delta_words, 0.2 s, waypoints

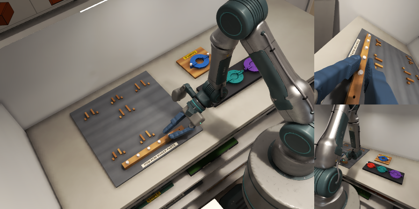R -70 1013 650, -78 48 -40, -55 -23 81, 15. Base. Camera 1074, -9 78 61, 99 11 0

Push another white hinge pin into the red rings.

R left 1 down 1 away 1 B500500500
